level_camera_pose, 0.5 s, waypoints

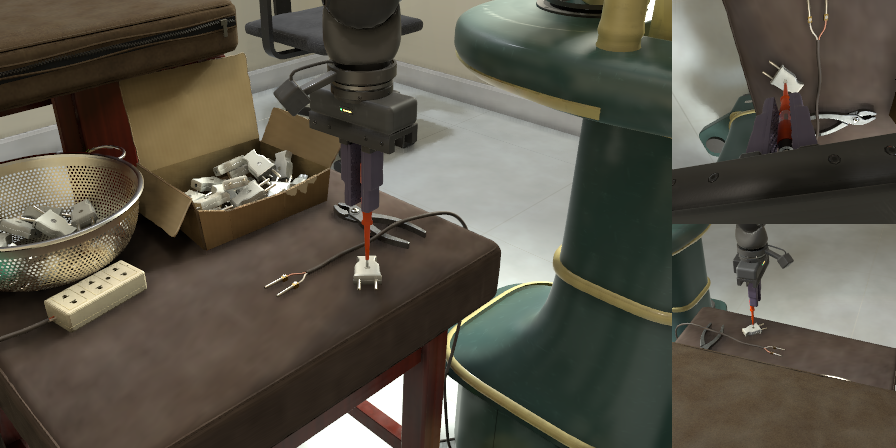R 21 353 688, 0 100 0, -73 0 68, 14. Camera 464, -1 49 87, 100 2 0
R505588422500600500427500568014

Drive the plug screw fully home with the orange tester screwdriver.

R506588421499600499412499547005
